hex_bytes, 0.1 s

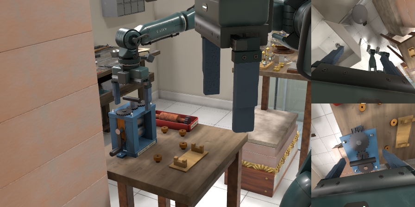R -93 403 1102, -1 100 0, 84 1 -54, 110. L 74 147 399, 0 100 0, -12 0 99, 110. Base. Camera 561, -2 35 94, 100 4 0

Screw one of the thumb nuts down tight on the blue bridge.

80180175480080080000A800800800800800800000800800800
